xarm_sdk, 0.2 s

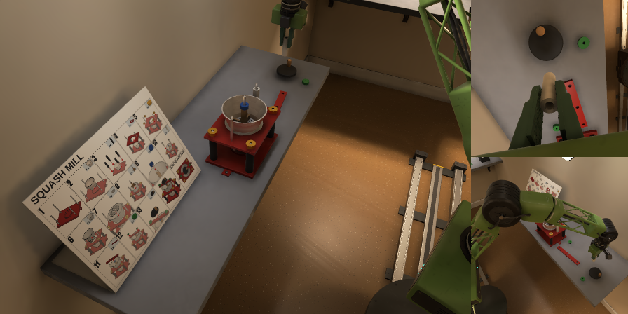R 918 -221 148, 1 0 -100, -97 -26 -1, 18. Base. Camera 247 839 855, 45 -53 -72, -76 -66 1
arm.set_servo_cartesian([918.3, -221.4, 148.3, -179.5, 0.0, -75.0])
arm.set_gripper_position(147)
base.move(0.0, 0.0, 0.0)

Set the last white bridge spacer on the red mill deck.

arm.set_servo_cartesian([883.0, -189.9, 173.3, -179.7, 0.2, -75.0])
arm.set_gripper_position(0)
